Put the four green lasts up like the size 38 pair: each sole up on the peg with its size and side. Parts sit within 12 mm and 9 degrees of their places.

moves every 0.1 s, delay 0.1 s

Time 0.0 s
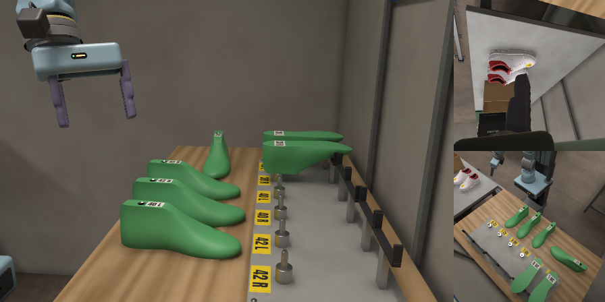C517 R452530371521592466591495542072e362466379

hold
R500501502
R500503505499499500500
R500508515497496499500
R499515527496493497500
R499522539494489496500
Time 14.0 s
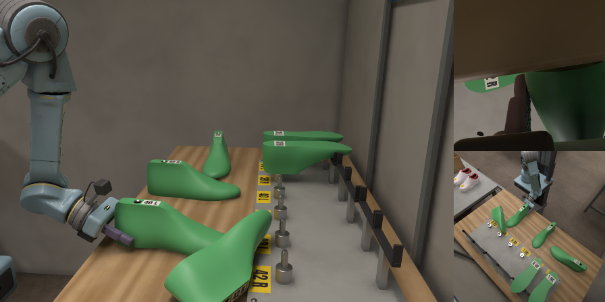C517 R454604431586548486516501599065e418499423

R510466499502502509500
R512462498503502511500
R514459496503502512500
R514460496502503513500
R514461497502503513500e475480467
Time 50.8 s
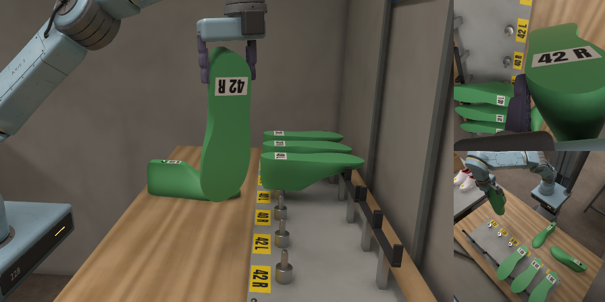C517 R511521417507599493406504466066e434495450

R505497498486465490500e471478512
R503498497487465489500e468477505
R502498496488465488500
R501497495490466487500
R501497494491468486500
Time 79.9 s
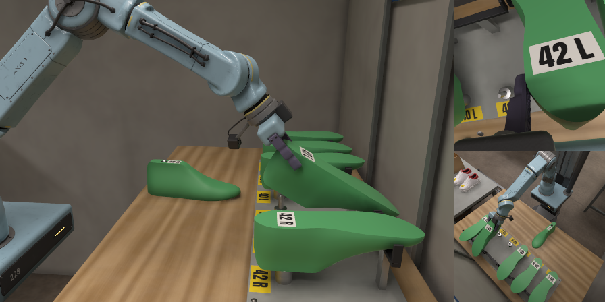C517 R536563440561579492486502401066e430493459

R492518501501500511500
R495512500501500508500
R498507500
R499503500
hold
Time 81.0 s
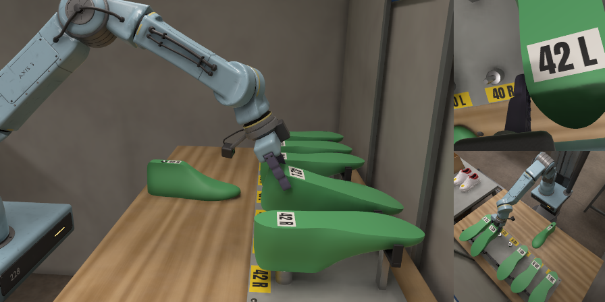C517 R532572440549587494486501401066e433496459

R498504500500500497500
R498503499500500498500
R498503499499500498500
R497504499499500498500
R497504500500500498500
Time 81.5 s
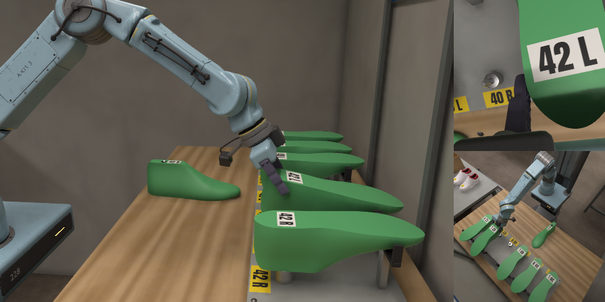C517 R531575440555583493486501401066e432494458

R497504500500500498500
R497504500499501498500
R497504500499501498500
R497504500500500497500
R497504500500500497500
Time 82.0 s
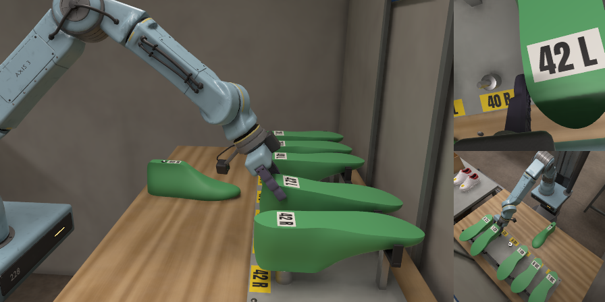C517 R530577440560580492486501401066e431494457

R497504500499500497500
R498504500499500497500
R498504500500500497500
R498503500500500498500
R498504500499500498500
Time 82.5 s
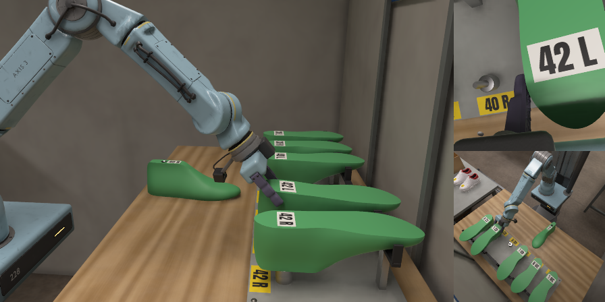C517 R529580440565576492486502401066e431493454

R497504500499500498500
R497504500500500497500
R497504500500500497500
R498503500
R498501500
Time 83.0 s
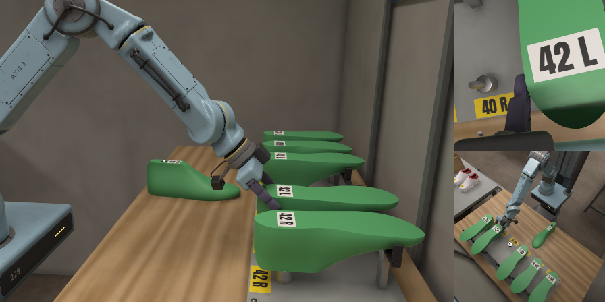C517 R528583440569572492486503401066e431492449

hold
hold
R499501500500500500510
hold
hold
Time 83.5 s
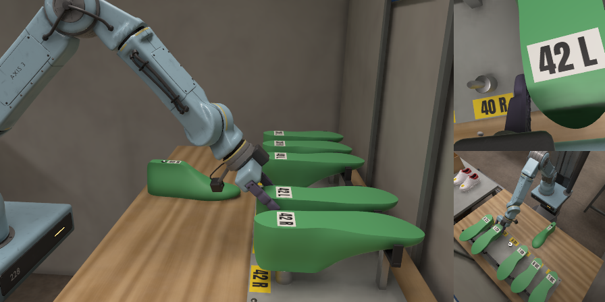C517 R528583440570571492486502401070e431492449

hold
hold
R499499500
R497496500
R491489501
R486482503499499500500
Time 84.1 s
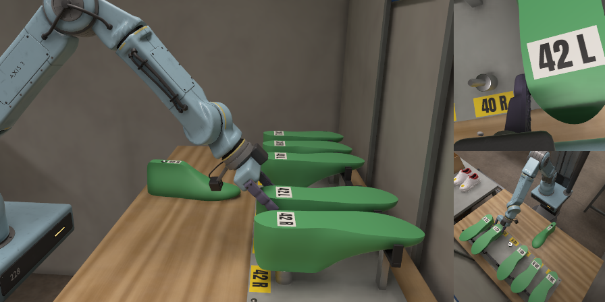C517 R527582441569572492486502401072e431492449

R480475508498496502500
R476473515496492505500
R472472524492484509500
R468473532488476513500
R465474534484470515500e468485516
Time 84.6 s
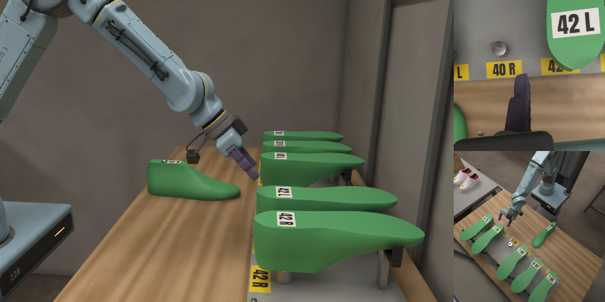C517 R514569449563578497504493400072e417482455

R463476535481466517500e470487513
R462480534479465517500e474489510
R462485529478466516500e478491508
R463491526477465514500e481493507
R464496523477466513500e483495507
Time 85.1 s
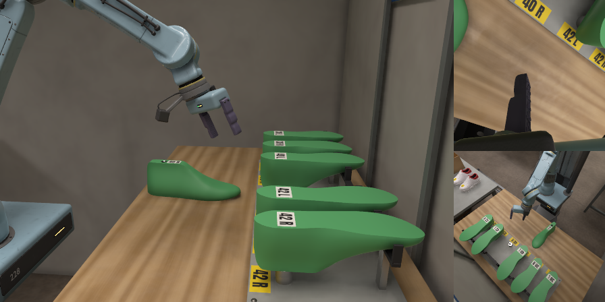C517 R494558466539592497565470430072e402475461

R466498520476466511500e484496508
R468499518475466509500
R471499517474466507500
R474499517473466506500
R478499517472466503500
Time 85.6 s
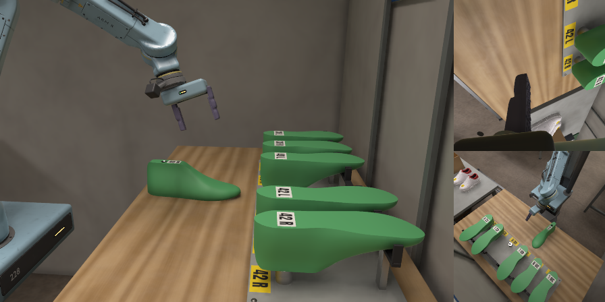C517 R476557477531591474594467499072e393473465

R481499518472466500500
R483502520473466497500
R485507522475466495500
R486515524477467493500
R486522524479468491500
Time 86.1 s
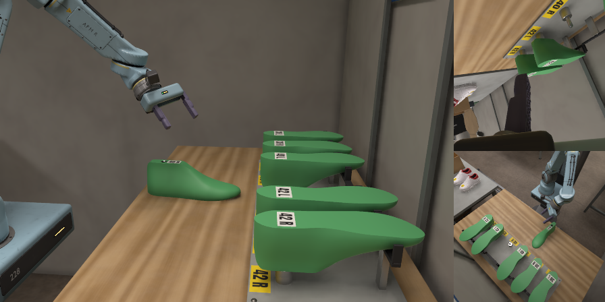C517 R466560489561569460566484573072e383473473

R486527521483471490500e486510532
R485531518486474490500e482514541
R484530515489478491500e485517541
R486529511491481493500e493517536
R490522508495486495500
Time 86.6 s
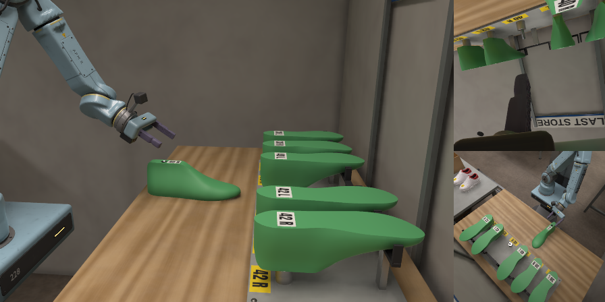C517 R458574497584549477528498596072e377478489

R494513505497492497500
R497505502499497498500
R499502501500499499500
hold
hold
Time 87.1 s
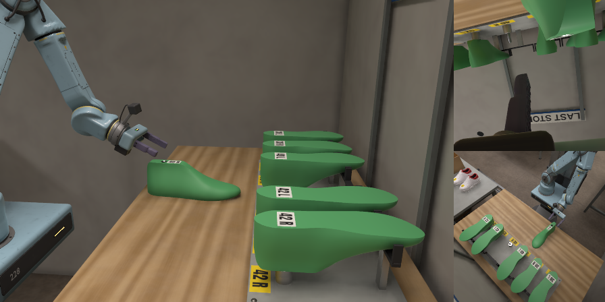C517 R456579499588545484517501599072e377483497

hold
R500503500
R499508500
R497519501500500499500
R496529501
R496535501
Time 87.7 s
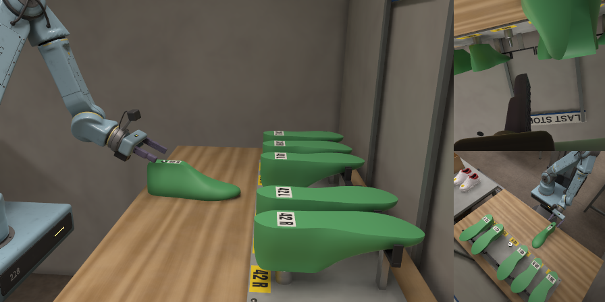C517 R455585499588544484517500598072e378486500

R498536501
R499535501e511532530
R502531500
R504522499
R506514498
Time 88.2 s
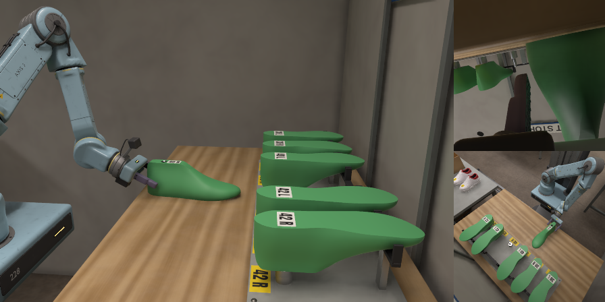C517 R455603500588544484517501598072e385502516

R507509498
R507506499
R505503499
hold
R502501500
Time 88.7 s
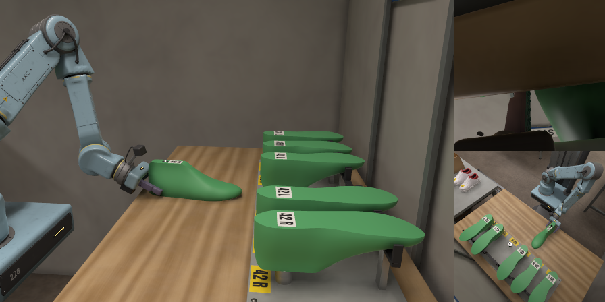C517 R458606499588544485517500599072e389506519

R502501500500501500500
hold
hold
hold
R500500499500500500460
R500500499500500500460
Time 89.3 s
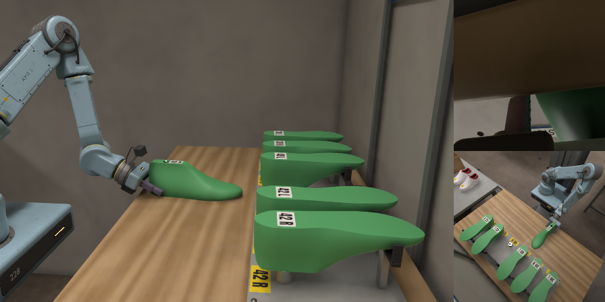C517 R458607499588544484518500598072e389507519

R501500500500500500460
R501500500500500500490
R500500500500500500490
R500500500500501500490
hold
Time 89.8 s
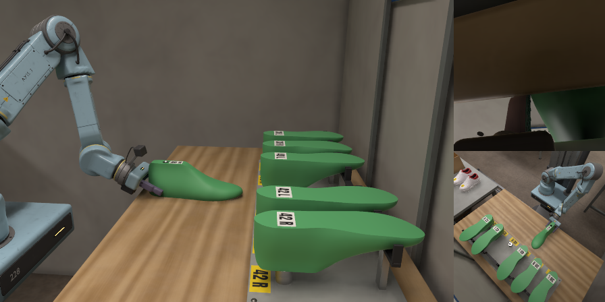C517 R458606499589544485517500599064e390507519

R501498500
R502494500500500501500
R504486500500500503500
R505478500501500503500
R507471501502500504500
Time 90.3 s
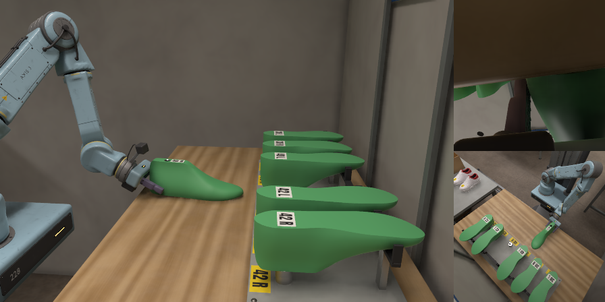C517 R459604499587547484518501598064e390503516

R508466501502500504500
R510461500502500505500
R511460500502500507500e487469463
R512461499503500507500e487473465
R512464499503500506500e488479469
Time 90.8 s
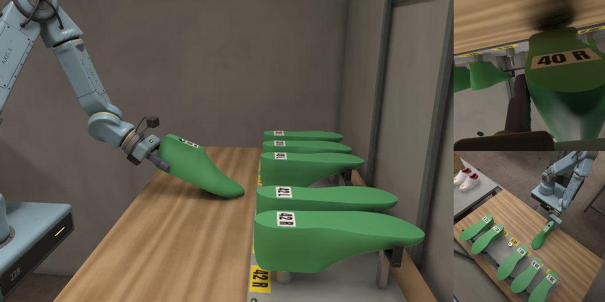C517 R464587499580558484518501598064e385485498

R511467499502500506500
R511469499502500506500
R511471499503499506500
R512472498503499507500e509487465
R512473498502499508500e514489464
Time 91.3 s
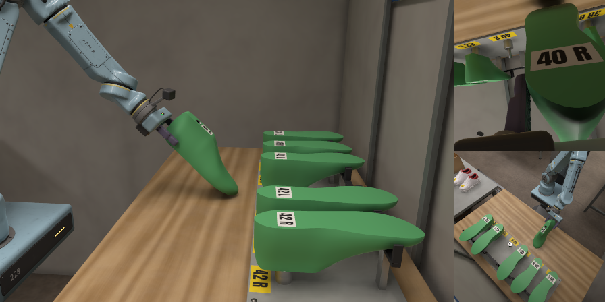C517 R470570498571569487518500598064e382476482

R512474498502500507500e512493471
R510478499502500505500e508497480
R508483500502499504500
R506487499502499502500
R504489500501500501500
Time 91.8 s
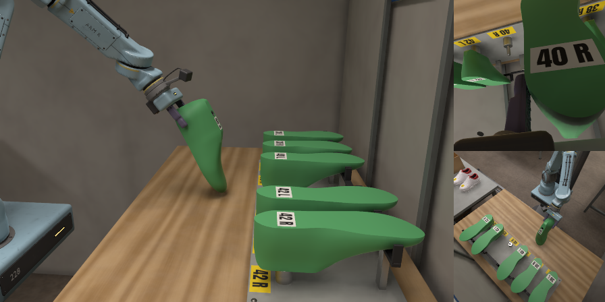C517 R476559497561579489518500598064e387472468

R503490500501500501500
R504490500501500501500
R504489499501500501500
R505486499501500501500
R508480499
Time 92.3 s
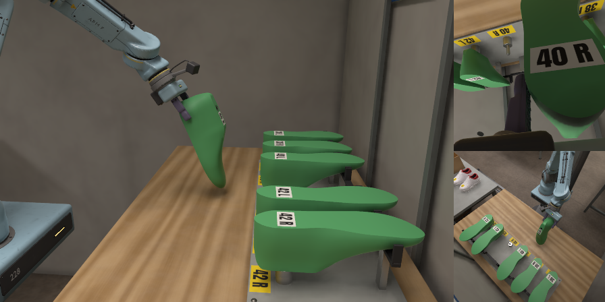C517 R478555497556582490518500598064e388472466

R512471498501500499500
R515461499501500499500
R518455498
R519453499501500499500
R518455499
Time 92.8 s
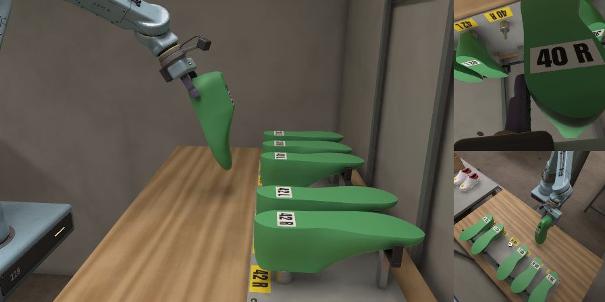C517 R485539496554584490518501598064e389471463

R516459498
R512469499501500498500
R507480500
R503491500
R501495500
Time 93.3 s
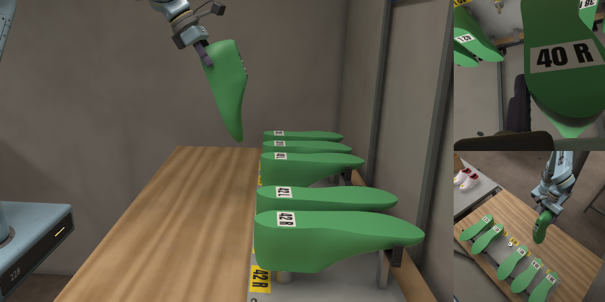C517 R492521495553584490518500598064e393472463

hold
hold
hold
R499497499501502499500
R499497499501506500500
R498498498502514502500
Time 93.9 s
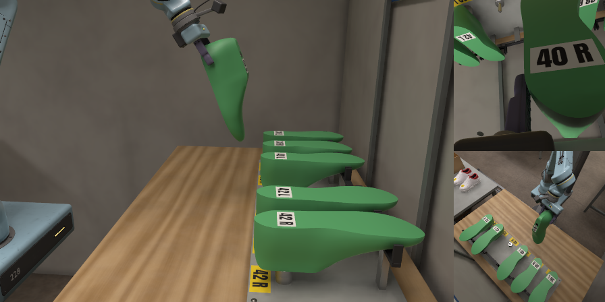C517 R492521495552584489520500598064e393472463

R498498497503523504500
R498497495505532505500
R498498496506538506500
R498498497507540506500e523517524
R499498498508541505500
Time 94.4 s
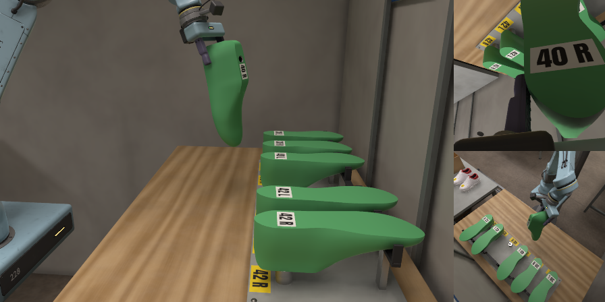C517 R491521493530591472568500574064e401477470

R501497500509540503500
R504498499510541502500
R506498498512541502500
R508498497514539501500
R512498494517539498500
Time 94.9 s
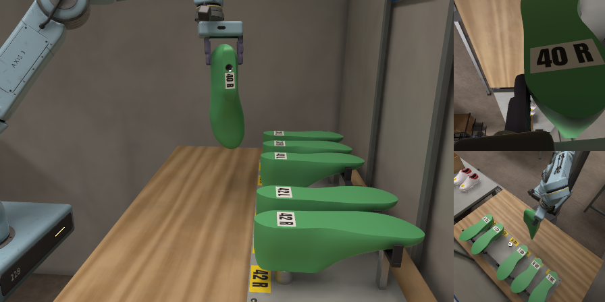C517 R492521492502598480600500507064e415487477

R514498492518538496500
R516497490518538493500
R518497489517538491500
R520497488515538489500e491491497
R522498485513539488500e488492501
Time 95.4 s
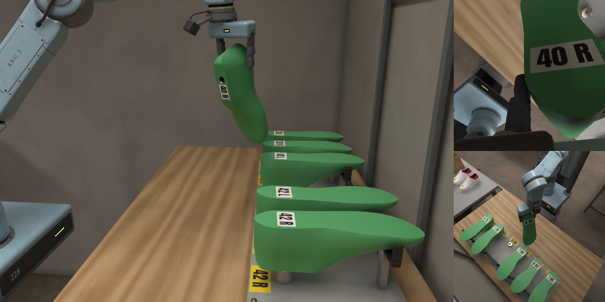C517 R501521488510599512580500440064e418486470

R523498483511538486500e487491503
R525498480509537484500e486492504
R527497478507537481500e486493507
R528498478506535479500
R530501480504528478500
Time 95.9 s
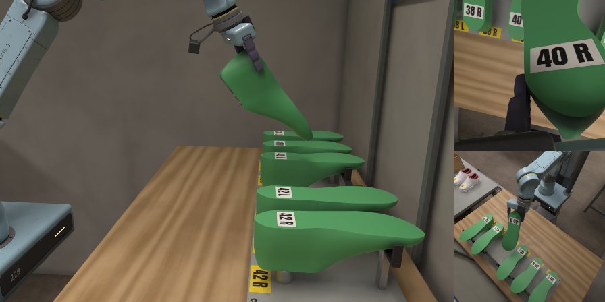C517 R516522478547588511522500402064e411483472

R534504483501521477500
R539508487500513477500
R542510491499506477500
R544512492498503478500
R543513494497502478500
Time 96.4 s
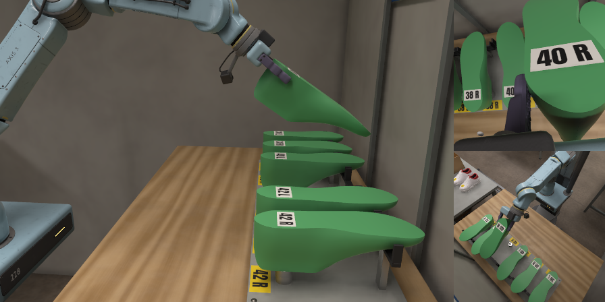C517 R536527471578562497495503400064e413487478

R537516496497501480500
R528519496497500483500
R516523496497500489500
R506527498
R497530501499500502500
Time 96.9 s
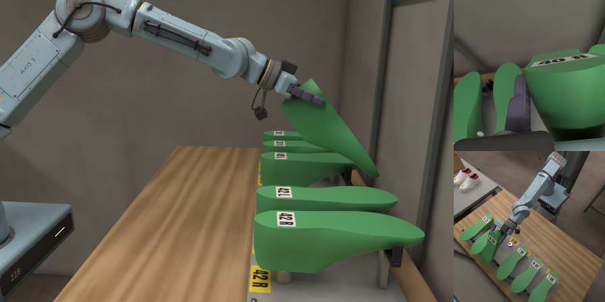C517 R552538469592540495494502400064e426494473

R492529501499500508500
R487526501499500512500
R485523502500500514500
R482525502501500519500
R480522502500499520500
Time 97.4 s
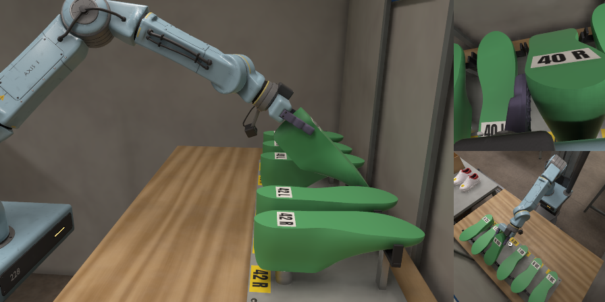C517 R546554470582557496493502400064e428496475

R481521502500499520500
R483521501501500519500
R486522501501500517500
R489521501500499515500
R492519500500499512500e512513505
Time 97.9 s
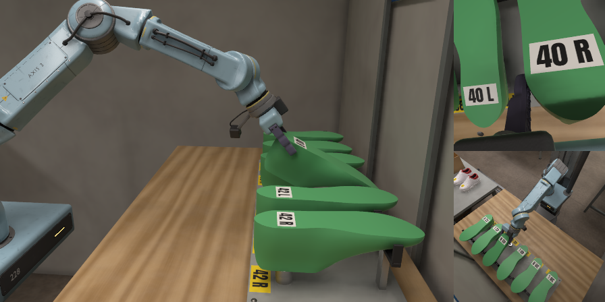C517 R538565471559581497493501400064e429500479

R494515501501500509500e510512505
R496510501501500506500e508508501
R498505500500500504500e506504499
Re504503498
hold
